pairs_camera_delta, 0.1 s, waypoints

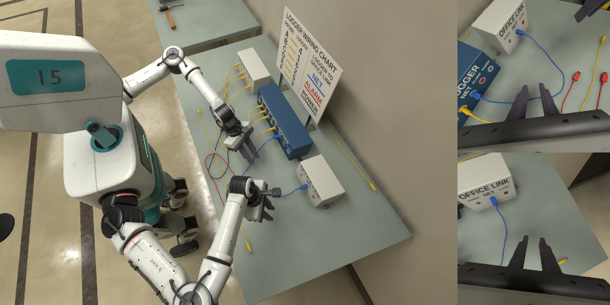R 153 226 830, 45 49 74, -23 87 -44, 29. L 109 28 977, 48 66 58, -59 73 -34, 29. Base. Camera 973, -7 -47 -88

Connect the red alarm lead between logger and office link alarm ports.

R: position x=-78 y=+78 z=-2 rotation rx=+1.0 ry=+9.3 rz=+18.9 | L: position x=-58 y=+87 z=-8 rotation rx=-2.2 ry=+18.8 rz=+29.2 | base forward=+0 left=+0 turn_left=+0.0
